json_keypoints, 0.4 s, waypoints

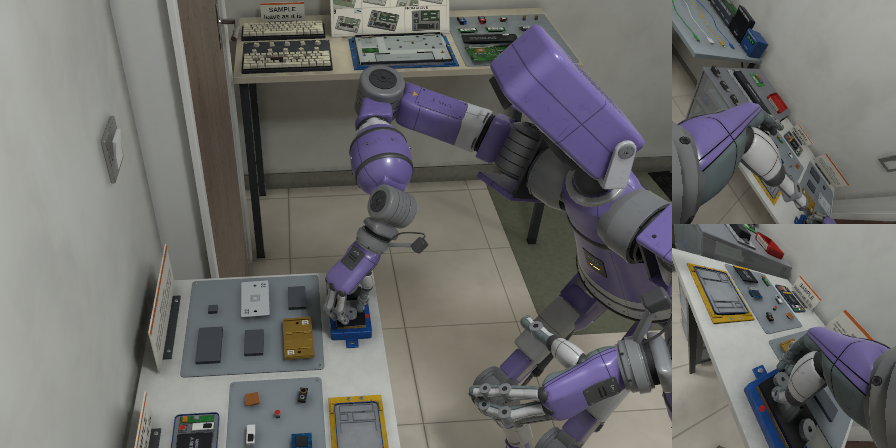R 510 -172 53, 0 0 -100, 100 8 0, 26, tips 15 26 125, 23 67 125, 6 67 125, -10 40 66. L 547 233 341, 18 -93 -31, -91 -28 31, 96, tips 15 12 123, 21 -106 124, 4 -106 125, -13 -107 122. Base. Camera 1032 613 1029, -41 -66 -63, -84 53 -1
{"right": {"points": [509.5, -171.8, 172.5, 486.7, -174.2, 52.5, 532.6, -170.4, 52.5], "thumb": [14.9, 26.1, 124.5], "index": [23.4, 67.1, 125.4], "middle": [6.2, 67.2, 124.9], "ring": [-9.9, 40.2, 66.1]}, "left": {"points": [525.0, 344.9, 378.6, 494.2, 216.6, 359.3, 599.7, 249.2, 323.5], "thumb": [15.0, 12.0, 123.1], "index": [21.1, -105.6, 124.2], "middle": [4.0, -106.2, 125.3], "ring": [-12.6, -106.9, 121.5]}, "base": [0.0, 0.0, 0.000]}

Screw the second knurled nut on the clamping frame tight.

{"right": {"points": [509.8, -172.7, 172.3, 492.0, -174.0, 52.3, 527.7, -171.8, 52.3], "thumb": [14.9, 32.1, 124.5], "index": [23.4, 62.1, 125.4], "middle": [6.2, 63.2, 124.9], "ring": [-9.9, 40.3, 65.5]}, "left": {"points": [524.8, 344.6, 378.9, 494.0, 216.4, 359.5, 599.5, 249.0, 323.8]}, "base": [0.1, -0.2, 0.000]}
